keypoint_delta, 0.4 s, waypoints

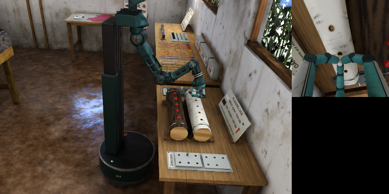R 412 903 1533, 0 100 0, -68 0 73, 7, tips 0 -13 135, 9 5 136, -10 6 136. Base. Camera 1063, 2 51 86, 100 -5 0

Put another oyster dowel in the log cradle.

R500510501496501504505501494t500505497i492495493m508495493 B500500500
